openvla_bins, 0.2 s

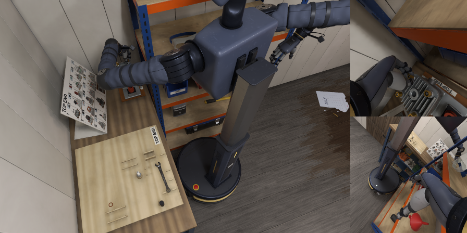R 608 -314 1254, 3 55 83, -88 41 -24, 96, tips 15 -12 123, 21 106 124, 4 106 125, -13 107 122, -28 104 102. L -298 -353 1385, 4 55 83, -11 83 -55, 4, tips 16 -37 124, 24 -56 125, 6 -55 123, -10 -42 56, -22 -41 51. Base. Camera 1135, -4 -55 -83

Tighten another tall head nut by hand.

128 128 128 128 128 128 255 128 128 128 128 128 128 128 128 128 128 128 128 128 128 128 128 128 128 128 130 132 0 128 128 128 127 129 128 128 128 128 128 127 127 128 128 128 128 128 128
